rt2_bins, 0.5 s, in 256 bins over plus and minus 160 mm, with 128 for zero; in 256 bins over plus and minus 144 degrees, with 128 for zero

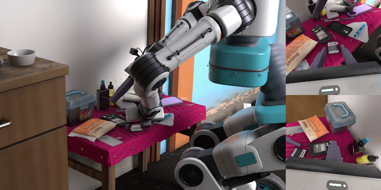R 528 -68 72, 55 45 -71, 63 -77 0, 0. L 395 39 18, 40 -67 -63, -86 -51 0, 58. Base. Camera -95 1618 706, 27 -91 -32, -96 -29 2

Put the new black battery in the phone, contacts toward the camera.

0 128 128 128 128 128 128 255 128 128 132 128 128 128 190 128 128 128
